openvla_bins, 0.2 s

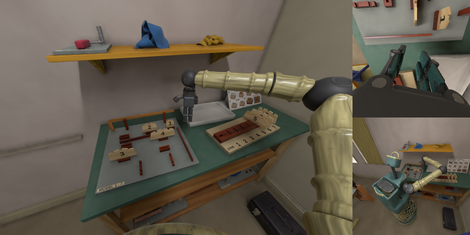R 68 -5 713, 0 81 58, 4 -58 81, 36. Base. Head 1 36. Camera 1484, 0 -81 -58

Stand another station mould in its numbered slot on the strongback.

91 133 123 128 111 116 82 128 128 128 128 128
